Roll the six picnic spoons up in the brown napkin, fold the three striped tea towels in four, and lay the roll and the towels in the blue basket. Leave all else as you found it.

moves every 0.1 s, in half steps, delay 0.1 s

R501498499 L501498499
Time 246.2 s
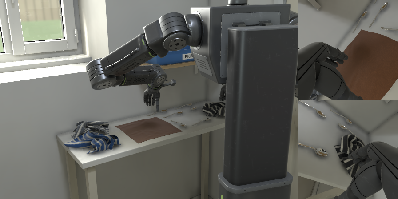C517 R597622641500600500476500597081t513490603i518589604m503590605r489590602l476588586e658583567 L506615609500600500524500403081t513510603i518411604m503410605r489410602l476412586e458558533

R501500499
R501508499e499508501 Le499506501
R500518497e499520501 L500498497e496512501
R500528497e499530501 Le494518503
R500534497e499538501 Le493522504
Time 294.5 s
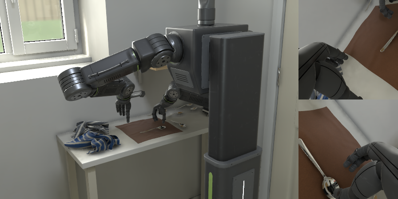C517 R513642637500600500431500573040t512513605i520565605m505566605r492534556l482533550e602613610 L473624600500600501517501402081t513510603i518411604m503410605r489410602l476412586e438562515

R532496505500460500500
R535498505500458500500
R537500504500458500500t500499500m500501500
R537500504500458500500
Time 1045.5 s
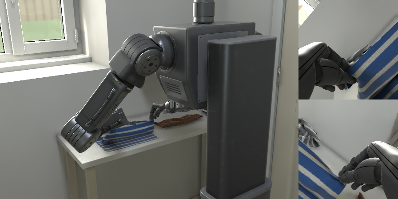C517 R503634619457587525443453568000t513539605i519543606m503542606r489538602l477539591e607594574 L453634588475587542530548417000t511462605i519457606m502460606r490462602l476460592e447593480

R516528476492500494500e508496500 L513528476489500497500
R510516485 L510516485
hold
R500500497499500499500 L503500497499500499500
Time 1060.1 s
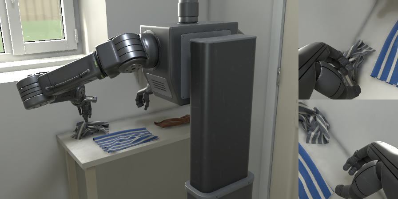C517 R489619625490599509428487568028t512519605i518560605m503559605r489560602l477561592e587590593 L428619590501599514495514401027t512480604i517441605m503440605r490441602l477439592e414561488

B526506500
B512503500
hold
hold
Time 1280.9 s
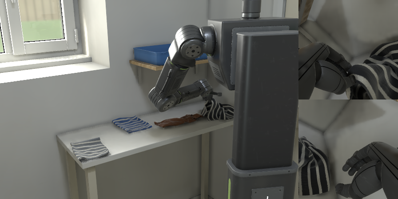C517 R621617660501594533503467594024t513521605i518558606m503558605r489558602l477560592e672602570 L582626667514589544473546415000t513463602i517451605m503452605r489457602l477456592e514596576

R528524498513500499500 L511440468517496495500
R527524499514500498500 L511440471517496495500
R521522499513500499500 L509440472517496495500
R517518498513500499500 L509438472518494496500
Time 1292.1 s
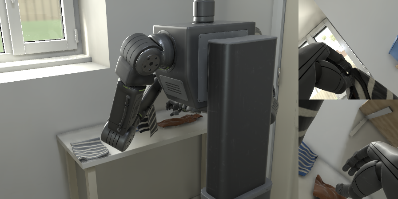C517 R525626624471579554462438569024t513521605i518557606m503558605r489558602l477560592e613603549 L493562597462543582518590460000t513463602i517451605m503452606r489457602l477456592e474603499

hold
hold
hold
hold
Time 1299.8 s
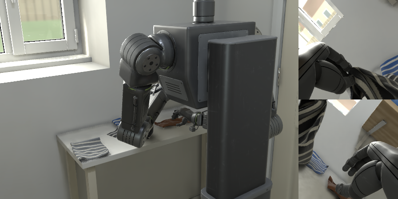C517 R531635613450567555455426550024t513521605i518557606m503557605r489558602l477560592e602607517 L486611607463583541556556438000t513463603i517451605m503452606r489458602l477456592e486603505

Re535496525 L500500497
Re529496522
hold
Re518496516
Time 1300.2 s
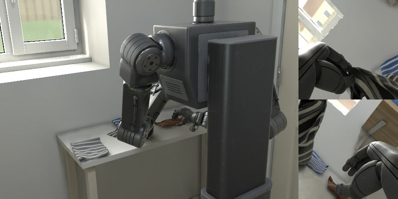C517 R531635613451567555455426550024t513521605i518557606m503557605r489558602l477560592e608606521 L486611607463583541556556438000t513463603i517451605m503452606r489458602l477456592e486603505

hold
Re515496513
hold
Re512496513
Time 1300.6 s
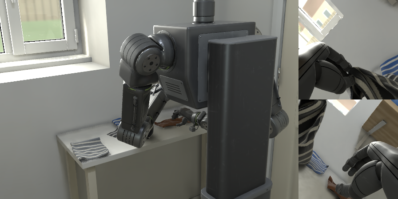C517 R531635613450567555455426550024t513521605i518557606m503557605r489558602l477560592e611605523 L486611607463583541556556438000t513463603i517451605m503452606r489458602l477456592e486603505

hold
Re514496515
hold
Re516494517
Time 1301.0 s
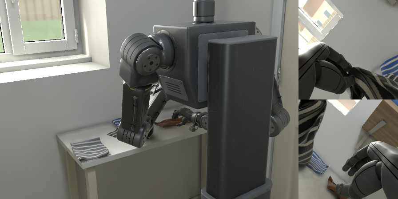C517 R531635613450567555455426550024t513521605i518557606m503557605r489558602l477560592e612605525 L486611607463583541556556438000t513463603i517451605m503452606r489458602l477456592e486603505

hold
R496498493497502506500e512496513
R486500483490506515500e499502496
R480500473484510524500
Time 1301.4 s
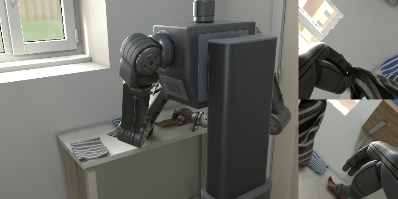C517 R531635612450567555456426550024t513521605i518557606m503557605r489558602l477560592e615604527 L486611607463583541556556438000t513463603i517451605m503452606r489458602l477456592e486603505

R474500467481512529500
R471500464479514531500
R471500464481514532500
R471502464481514532500
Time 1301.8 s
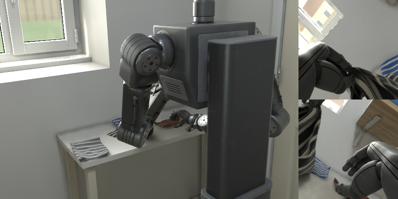C517 R527635608443564552471426561024t513521605i518557606m503557605r489558602l477560592e612605523 L486611607463583541556556438000t513463603i517451605m503452606r489458602l477456592e486603505

R473502465479512531500
R473500465479512531500
R471500467479512531500
R470500468479514531500
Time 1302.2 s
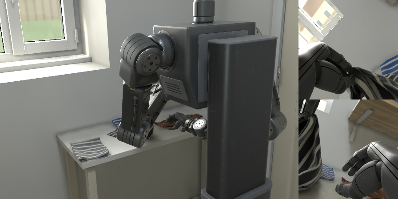C517 R522636602436559549490431571024t513521605i518557606m503557605r489558602l477560592e607606517 L486611607463583541556556438000t513463603i517451605m503452606r489458602l477456592e486603505

R468500469479514531500
R465500472481514532500
R463502475481512532500
R458502479479512531500
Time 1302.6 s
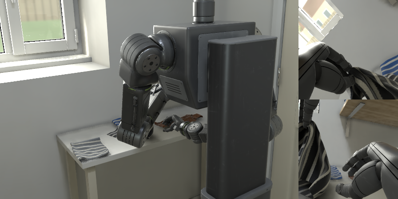C517 R516636596429553547508440579024t513521605i518557606m503557605r489558602l477560592e601606513 L486611607463583541556556438000t513463603i517451605m503452606r489458602l477456592e486603505

R457500480479512531500
R457500480481512529500e459504495
R457500480481512529500e467504506
R457500480479512531500e473506515
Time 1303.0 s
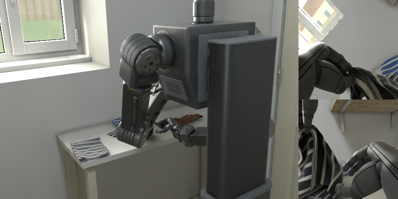C517 R509636593424545547524453585024t513521605i518557606m503557605r489558602l477560592e594607511 L486611607463583541556556438000t513463603i517451605m503452606r489458602l477456592e486603505

R457500480479514531500e473506518
R465500483484510526500e478506515
R481500488490506515500e486504508
hold
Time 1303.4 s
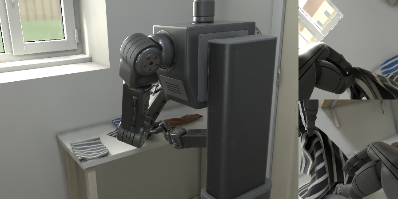C517 R501636590420537548538469587024t513521605i518557606m503557605r489558602l477560592e589608513 L486611607463583541556556438000t513463603i517451605m503452606r489458602l477456592e486603505

R500500497
hold
hold
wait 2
R491500508e494504520
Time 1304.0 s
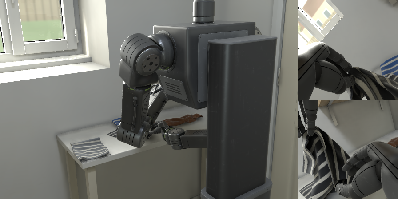C517 R500636590419535548539472587024t513521605i518557606m503557605r489558602l477560592e589608514 L486611607463583541556556438000t513463603i517451605m503452606r489458602l477456592e486603505

R481504518e490508537
R472506523501500499500e486510552
R471506525e484508553
R474506525e480506543
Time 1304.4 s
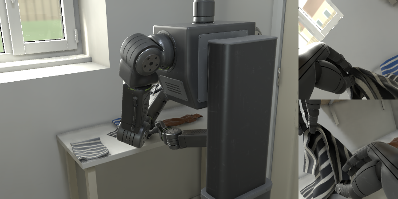C517 R497637593420535548539471587024t513521605i518557606m503557605r489558602l477560592e587609519 L486611607463583541556556438000t513463603i517451605m503452606r489458602l477456592e486603505

R475504523e476502533
R478504521e475502523
R481502521e477500519
R484502521e478500518
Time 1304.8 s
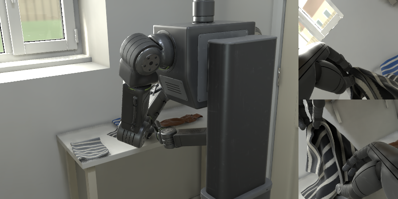C517 R493638597420535548539471587024t513521605i518557606m503557605r489558602l477560592e584610525 L486611607463583541556556438000t513463603i517451605m503452606r489458602l477456592e486603505

R485500519e481500518
R491500514
hold
hold
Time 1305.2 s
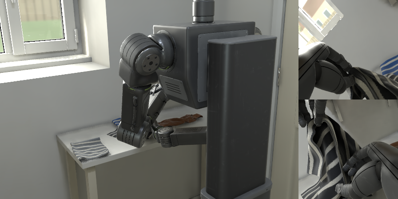C517 R490638600420536548539471587024t513521605i518557606m503557605r489558602l477560592e581610528 L486611607463583541556556438000t513463603i517451605m503452606r489458602l477456592e486603505

R500498497
hold
R500498497
hold
hold
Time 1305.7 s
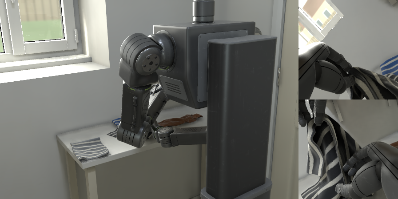C517 R490638600420536548539471587024t513521605i518557606m503557605r489558602l477560592e580610528 L486611607463583541556556438000t513463603i517451605m503452606r489458602l477456592e486603505

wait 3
Rt500502500i500497500m500497500r500497500l500498500
Rt500505500i500494500m500494500r500494500l500495500
Ri500494500l500495500
Rt500505500i500494500m500494500r500494500l500494499
Rt500505500i500494500m500494500r500494500l500494499
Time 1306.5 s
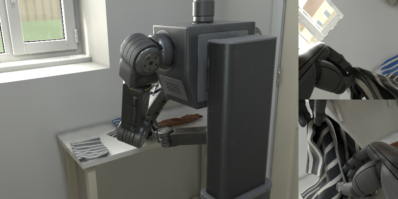C517 R490638600420536548539471587015t513525605i518553606m503553606r489553603l477556592e581610528 L486611607463583541556556438000t513463603i517451605m503452606r489458602l477456592e486603505

Rt500505500i500494500m500494500r500494500l500494500
Rt499505500i500493500m500494500r500494500l500495500
Rt499505500i500493499m500494500r500494499l500495500
Rt500505500i500493499m500494500r500494499l500495500
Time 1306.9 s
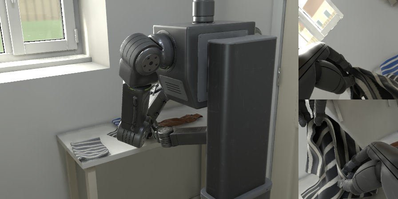C517 R490638600420536548539471587003t513530605i518546606m503546606r489546603l476549592e581610528 L486611607463583541556556438000t513463603i517451605m503452606r489458602l477456592e486603505

Rt500506500i500494498m500493499r501494500l500495500
Rt500508499l501495500
Rt500509497i499495498m501496498l501495500
Rt501518493i498491496m501494497
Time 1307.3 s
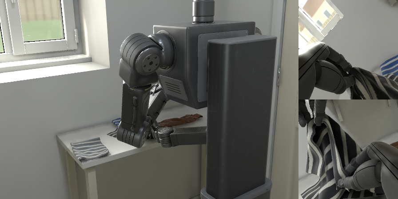C517 R490638600420536548539471587000t513531606i518542605m502540606r490539603l476543592e581610528 L486611607463583541556556438000t513463603i517451605m503452606r489458602l477456592e486603505

Rt502526489i498487494m501493496
Rt503528488i498486494m501492496
hold
hold
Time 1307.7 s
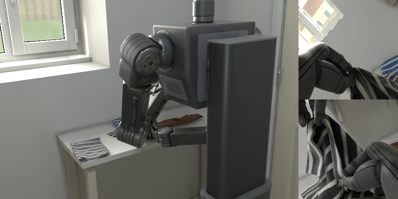C517 R490638600420536548539471587000t512533605i519540605m502538606r490538602l477540592e581610528 L486611607463583541556556438000t513463603i517451605m503452606r489458602l477456592e486603505

hold
Rt503525489
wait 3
R508492500507496490500i497487494 L493498496501506501500
R515488505516490482500 L486498491501514501500
R522482506522486474500e542502524 L481498488500518500500
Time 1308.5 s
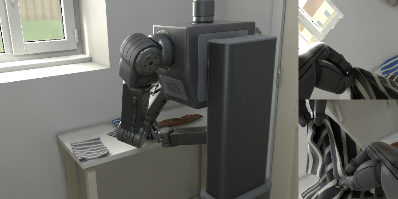C517 R490638600420536548538470587000t512533605i519540605m502538606r490538602l477540592e581610528 L486611607463583542555556438000t513463603i517451605m503452606r489458602l477456592e486603505

R524482508523484472500e553500538 L479500487500520500500
R524482508523482472500e555498547 L479500490500520500500
R524482508522482474500e551496540 L479500490500520500500
R522480506522482474500 L479498490500520500500
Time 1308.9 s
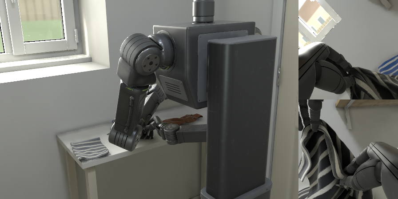C517 R494635602422543546524453585000t511534605i517541605m502539606r490538602l477540592e589610533 L482611605468583546548556432000t513463603i517451605m503452606r489458602l477456592e479604500

R520480506523484472500 L479498487500520500500
R518480505525484474500 L481500488500520500500
R515478505525484474500 L482502487500520500500
R513474505522482474500 L483502488500520500500
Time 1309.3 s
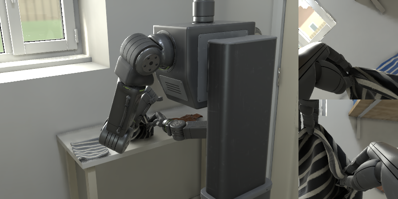C517 R498632603425549544507439579000t511535605i517541605m502539606r490538602l477540592e596609537 L479611604473583549539556427000t513463603i517451605m503452605r489458602l477456592e472603495

R507472504522482474500 L485504490500518500500
R504470504523482472500 L485504490499518499500
R503470503523484472500 L485506490497518500500
R501470504523484472500 L486506491497518500500
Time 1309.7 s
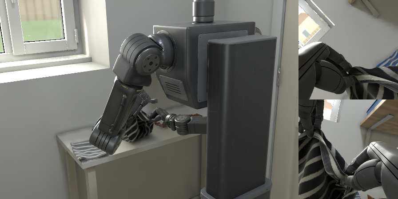C517 R499628604429555544489429570000t510535605i517540605m502539606r490538602l477540592e601608540 L476612602479583552531556423000t513463603i517451605m503452605r489458602l477456592e465601492

R500470503523484472500 L486508491499518499500
R500470503525482474500 L488508490499518499500
R501470501522482474500 L486508488499518499500
R501470501522482474500 L488506490497518500500
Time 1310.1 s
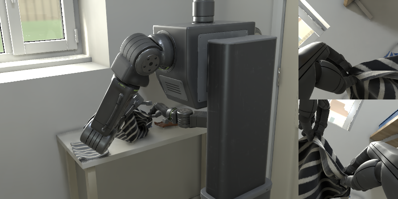C517 R500623605434560545470424557000t510535605i517540605m502540606r490538602l477540592e605607543 L474614601485584552522554419000t513463603i517451605m503452605r489458602l477456592e459599488

R501470501522484474500 L487504493497518500500
R501476501519486479500 L490504493499514499500t501490496i500509497m501505498r500498500l500499500
R501480501513490485500 L490502493500510500500t500501500i500503499m501500499r500494500l499495500
R500486500507494490500 L495498494500506500500t500507502i500499500m500498500r500492500l500493500
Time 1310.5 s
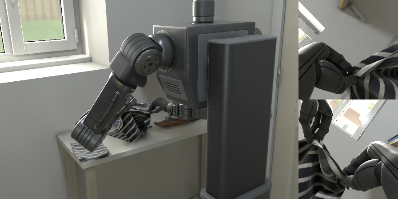C517 R500619605439563547454423544000t510535605i517540605m502540606r490538602l477540592e609603554 L472615599491585552514553416000t513463603i517451605m503452606r489458602l477456592e453595486

R500490497 L496496496t499508502i500498500m500497500r500493500l500493500
R500492497 L499496496t499511501i500494500m500495500r500493500l500494500
R500492497 L499496496t500505500i500498500m500498500r500497500l500497500
R499490499 L499496496t500506500i500495500m500495500r500494500l500494500
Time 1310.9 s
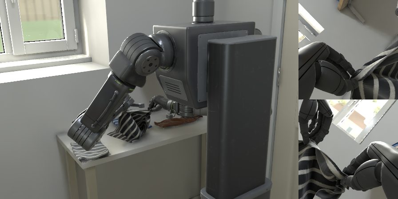C517 R500617606440565547449424540000t510535605i517540605m502540606r490538602l477540592e611601558 L471615599492585553512553416010t512472605i517449605m503449605r489449602l477448592e451594485

R497490497 L495496494t500502500i500498500m500498500r500498500l500497500
R493486496501500501500 L488494490t500504500i500495500m500495500r500495500l500495500
R487482493 L478492482t500503500
R482472490501500501500 L468492472500498500500
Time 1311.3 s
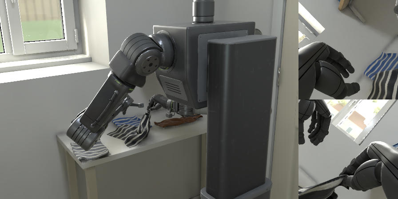C517 R499615605440564547449424540000t510535605i517540605m502540606r490538602l477540592e611600559 L470614598492585553512553416019t512476604i517445605m503445605r489444602l477443592e450594485

R476466487501500501500 L459492465
R472460485 L450492459500496500500
R469460485503500503500 L446490457
R468458484 L446490455e466470455
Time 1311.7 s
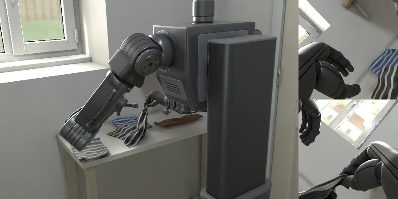C517 R495610604440564548450423539000t510535605i517540605m502540606r490538602l477540592e608600561 L463613593492585552513553416023t512479604i517443605m503443605r489442602l477441592e446591479

R468458484503500503500 L449494455500496500500e469470452
R465456483503498503500 L453502453501494501500
R464454485 L459510454503492500500
R459452483503498503500 L469520452504490502500
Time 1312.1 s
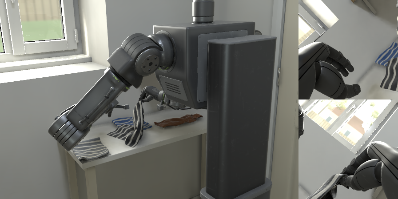C517 R489603601439562549451421538000t510535605i517540605m502540606r490538602l477540592e603600564 L454612585490585552515553417023t512479604i517443605m503443605r489442602l477441592e441586470

R457450483501496504500 L476528451506486500500
R454450483 L482536449506484503500
R455450485503496503500 L484540449507482502500r500501500
R454450483503496503500e447498514 L486540450507482502500
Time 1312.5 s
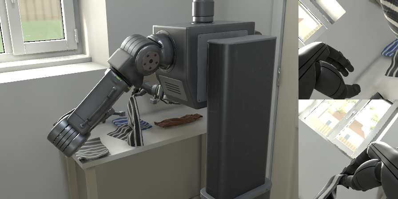C517 R482595599437560548452420537000t510535605i517540605m502540606r490538602l477540592e595600568 L449616577486583554520556419024t512479604i517443605m503443605r489442602l477441592e444588461

R458452485e447498511 L486540453507484502500
R471464489 L491528464
L496514482501494501500
R497494497
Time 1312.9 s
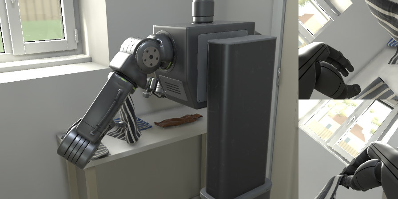C517 R474587596435559548452419535000t510535605i517540605m502540606r490538602l477540592e587600570 L446623569481581556527559424024t512479604i517443605m503443605r489443602l477441592e452593453

hold
hold
hold
hold
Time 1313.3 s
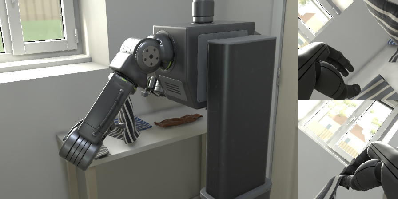C517 R473586596435559548452419535000t510535605i517540605m502540606r490538602l477540592e586600570 L446624569480581555528559424024t512479604i517443605m503443605r489443602l477441592e453593452

hold
hold
L504500499
hold
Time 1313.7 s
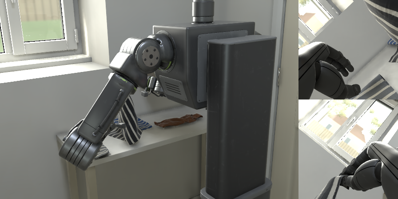C517 R473586596435559548452419535000t510535605i517540605m502540606r490538602l477540592e586600570 L446624569480581555528559424024t512479604i517443605m503443605r489443602l477441592e453593452

R503498500
L503498500
hold
hold
